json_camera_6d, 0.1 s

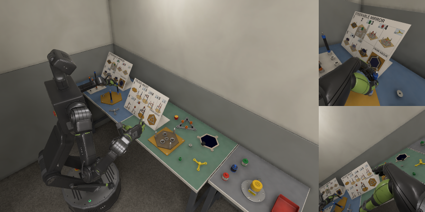R -159 98 1086, -34 -33 88, 94 -18 30, 96, tips 15 -12 123, 21 106 124, 4 106 125, -13 107 122, -28 104 102. L -424 -207 1862, 65 44 62, 29 62 -73, 6, tips 19 -35 124, 23 -58 126, 4 -56 126, -10 -43 56, -22 -42 51. Base. Camera 1141, 4 -78 -63
{"right": {"position": [-0.159, 0.098, 1.086], "rotation": [-0.065, -0.926, -0.372, 0.937, -0.185, 0.295], "gripper": 0.096, "thumb": [0.015, -0.012, 0.123], "index": [0.021, 0.106, 0.124], "middle": [0.004, 0.106, 0.125], "ring": [-0.013, 0.107, 0.122], "little": [-0.028, 0.104, 0.102]}, "left": {"position": [-0.424, -0.207, 1.862], "rotation": [0.705, -0.653, -0.276, 0.285, 0.618, -0.732], "gripper": 0.006, "thumb": [0.019, -0.035, 0.124], "index": [0.023, -0.058, 0.126], "middle": [0.004, -0.056, 0.126], "ring": [-0.010, -0.043, 0.056], "little": [-0.022, -0.042, 0.051]}, "base": [0.000, 0.000, 0.000]}

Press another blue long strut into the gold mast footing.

{"right": {"position": [-0.159, 0.099, 1.086], "rotation": [-0.064, -0.926, -0.372, 0.937, -0.184, 0.296], "gripper": 0.096, "thumb": [0.015, -0.012, 0.123], "index": [0.021, 0.106, 0.124], "middle": [0.004, 0.106, 0.125], "ring": [-0.013, 0.107, 0.122], "little": [-0.028, 0.104, 0.102]}, "left": {"position": [-0.424, -0.207, 1.863], "rotation": [0.702, -0.655, -0.280, 0.285, 0.618, -0.733], "gripper": 0.011, "thumb": [0.019, -0.032, 0.124], "index": [0.023, -0.061, 0.126], "middle": [0.005, -0.059, 0.126], "ring": [-0.010, -0.043, 0.056], "little": [-0.021, -0.041, 0.052]}, "base": [0.000, 0.000, 0.000]}
